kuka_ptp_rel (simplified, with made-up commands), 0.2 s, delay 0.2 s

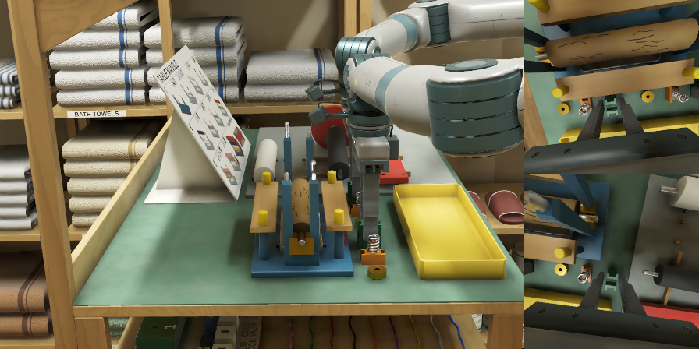R joints 83 36 -90 102 83 -86 62, 604 -174 35, 0 1 -100, 6 -100 -1, 35. L joints 83 20 -91 97 83 -87 81, 590 35 35, 0 0 -100, 7 -100 0, 35. Torso joints 652. Base. Camera 639 1187 504, 11 -95 -31, -99 -10 -4

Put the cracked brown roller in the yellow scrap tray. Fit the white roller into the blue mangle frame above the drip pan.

R: PTP_REL {A1 1.22, A2 0.16, A3 0.73, A4 0.51, A5 1.24, A6 -1.25, A7 0.21}
L: PTP_REL {A1 0.84, A2 0.08, A3 0.62, A4 0.38, A5 0.88, A6 -0.82, A7 0.19}
